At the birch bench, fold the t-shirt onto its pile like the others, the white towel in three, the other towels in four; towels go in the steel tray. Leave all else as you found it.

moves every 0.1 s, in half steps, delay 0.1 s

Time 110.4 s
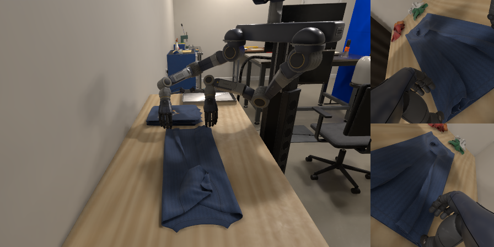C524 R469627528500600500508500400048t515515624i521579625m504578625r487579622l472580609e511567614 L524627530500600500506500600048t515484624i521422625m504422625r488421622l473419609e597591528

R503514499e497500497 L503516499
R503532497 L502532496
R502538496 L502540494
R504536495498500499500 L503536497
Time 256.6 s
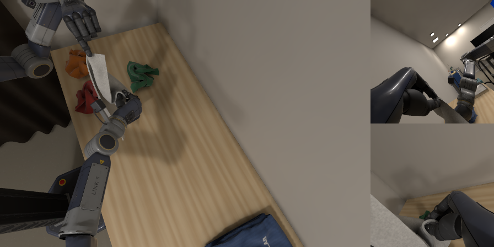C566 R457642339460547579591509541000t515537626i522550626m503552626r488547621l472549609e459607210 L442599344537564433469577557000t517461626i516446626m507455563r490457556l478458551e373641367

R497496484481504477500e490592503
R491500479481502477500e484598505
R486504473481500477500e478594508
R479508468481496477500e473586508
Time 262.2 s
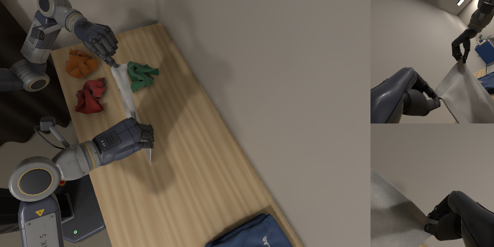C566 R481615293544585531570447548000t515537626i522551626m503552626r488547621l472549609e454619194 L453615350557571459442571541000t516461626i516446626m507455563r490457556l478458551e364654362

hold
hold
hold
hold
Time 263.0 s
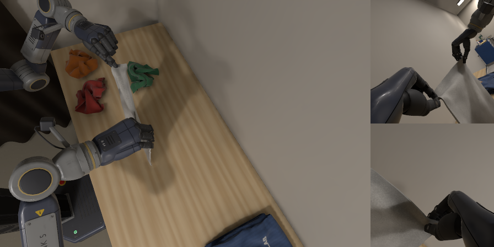C566 R481615293544585531570447548000t515537626i522551626m503552626r488547621l472549609e454619194 L453615350557571459442571541000t516461626i516446626m507455563r490457556l478458551e364654362

hold
hold
hold
hold
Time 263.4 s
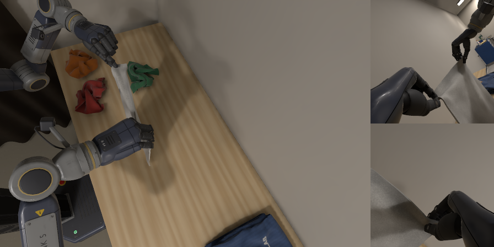C566 R481615293544585531570447548000t515537626i522551626m503552626r488547621l472549609e454619194 L453615350557571459442571541000t516461626i516446626m507455563r490457556l478458551e364654362

hold
hold
hold
hold
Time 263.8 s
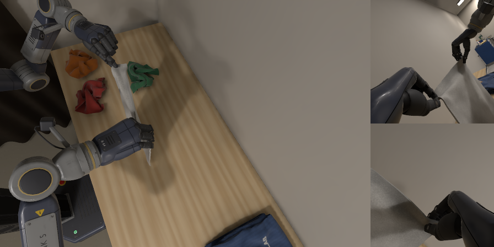C566 R481615293544585531570447548000t515537626i522551626m503552626r488547621l472549609e454619194 L453615350557571459442571541000t516461626i516446626m507455563r490457556l478458551e364654362

hold
hold
hold
B505499500
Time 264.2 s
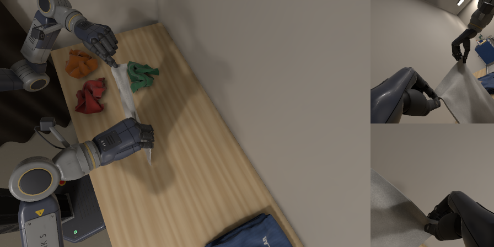C566 R481615293544585531570447548000t515537626i522551626m503552626r488547621l472549609e454619194 L453615350557571459442571541000t516461626i516446626m507455563r490457556l478458551e364654362

B514496500
B525492500
R510504500498500501500 L508502501 B535489500
L510502500501500502500 B542487500
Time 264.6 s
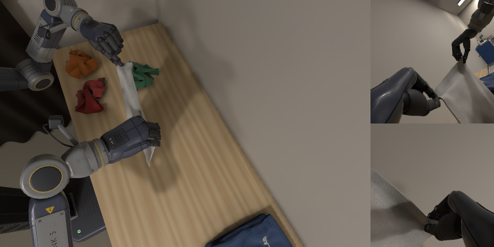C566 R490615295544584530570447548000t515537626i522551626m503552626r488547621l472549609e465619196 L462615352558570459443571541000t516461626i516446626m507455563r490457556l478458551e374654363

B546486500
B546486500
B542487500
L488494497 B535490500
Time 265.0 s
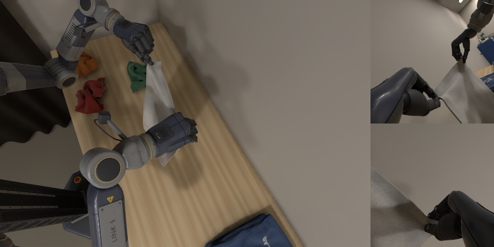C566 R513616298543585530570447548000t515537626i522551626m503552626r488547621l472549609e485619199 L485616355557571459442570541000t516461626i516446626m507455563r490457556l478458551e395654367

B526492500
B515495500
hold
hold
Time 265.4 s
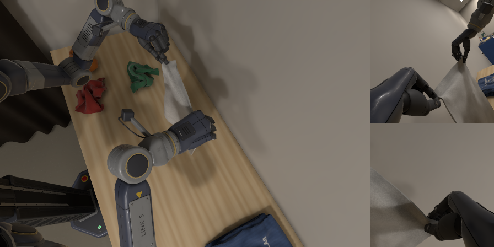C566 R521616299543585530570447548000t515537626i522551626m503552626r488547621l472549609e493619201 L492615357557571459442570541000t516461626i516446626m507455563r490457556l478458551e402654369

hold
hold
hold
hold
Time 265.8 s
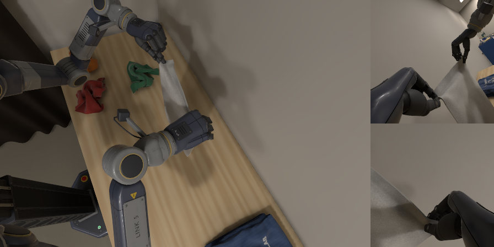C566 R519615299544585530570447548000t515537626i522551626m503552626r488547621l472549609e492619201 L491615357557571459442571541000t516461626i516446626m507455563r490457556l478458551e402654369

hold
hold
hold
hold
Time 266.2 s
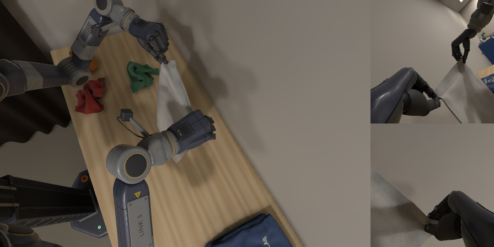C566 R520615299544585530570447548000t515537626i522551626m503552626r488547621l472549609e492619201 L491615356557571459442570541000t516461626i516446626m507455563r490457556l478458551e402654369

hold
R500500500
hold
hold
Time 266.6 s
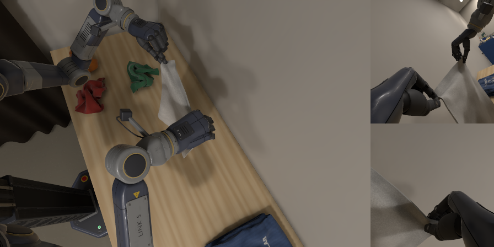C566 R520615300544585530570447548000t515537626i522551626m503552626r488547621l472549609e492619201 L491615357557571459442570541000t516461626i516446626m507455563r490457556l478458551e402654369

hold
L496498498
hold
hold
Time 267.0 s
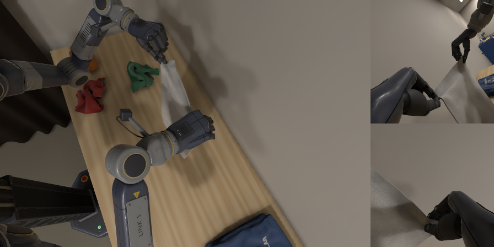C566 R519615300544585530570447548000t515537626i522551626m503552626r488547621l472549609e492619201 L491615356557571459442570541000t516461626i516446626m507455563r490457556l478458551e402654369

hold
hold
hold
hold
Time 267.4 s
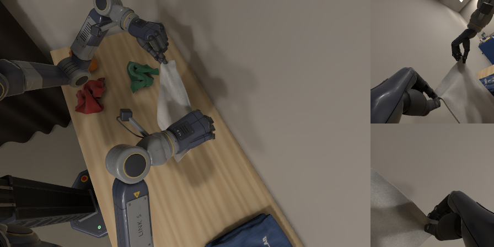C566 R520615300544585530570447548000t515537626i522551626m503552626r488547621l472549609e492619201 L491615357557571459442570541000t516461626i516446626m507455563r490457556l478458551e402654369

hold
hold
hold
hold
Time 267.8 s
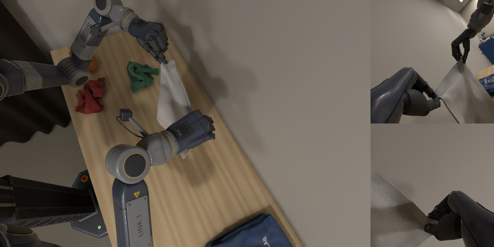C566 R520615300544585530570447548000t515537626i522551626m503552626r488547621l472549609e492619201 L491615356557571459442570541000t516461626i516446626m507455563r490457556l478458551e402654369

hold
hold
hold
hold
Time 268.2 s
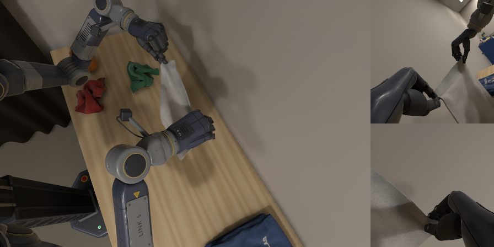C566 R520615300544585530570447548000t515537626i522551626m503552626r488547621l472549609e492619201 L491615356557571459442570541000t516461626i516446626m507455563r490457556l478458551e402654369

hold
hold
hold
hold
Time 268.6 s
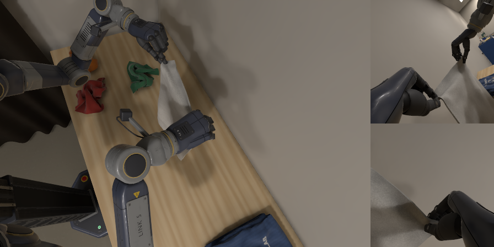C566 R520615300544585530570447548000t515537626i522551626m503552626r488547621l472549609e492619201 L491615356557571459442570541000t516461626i516446626m507455563r490457556l478458551e402654369

hold
hold
hold
hold
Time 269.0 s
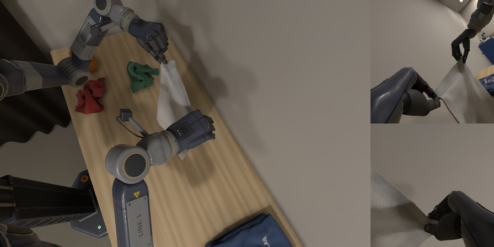C566 R520615300544585530570447548000t515537626i522551626m503552626r488547621l472549609e492619201 L491615356557571459442570541000t516461626i516446626m507455563r490457556l478458551e402654369

hold
hold
hold
hold
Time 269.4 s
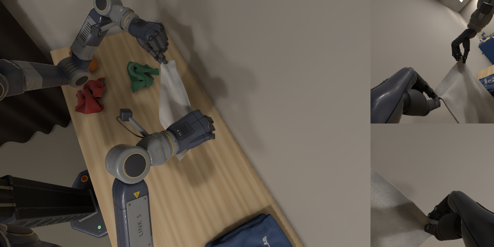C566 R520615300544585530570447548000t515537626i522551626m503552626r488547621l472549609e492619201 L491615356557571459442570541000t516461626i516446626m507455563r490457556l478458551e402654369

hold
hold
hold
hold
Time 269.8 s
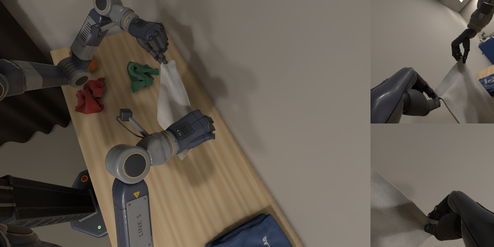C566 R520615300544585530570447548000t515537626i522551626m503552626r488547621l472549609e492619201 L491615356557571459442570541000t516461626i516446626m507455563r490457556l478458551e402654369

hold
hold
R527502512502500496500 L528502513499494498500
R557504526503500495500 L558506528499488498500
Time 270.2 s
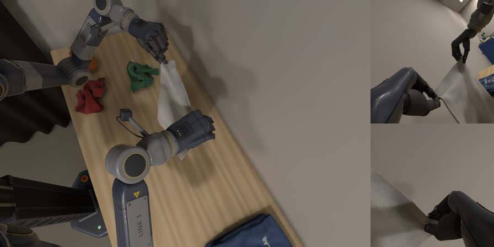C566 R522615301545584531569446548000t515537626i522551626m503552626r488547621l472549609e492620201 L493615358558570460442571540000t516461626i516446626m507455563r490457556l478458551e403654368

R572506532503500495500e505508519 L570510533500484497500
R573506534503500495500e506504521 L570510533500484497500
R569506532505500493500e506506523 L568508530499484496500
R568504530505500493500e506508526 L566506532499484496500
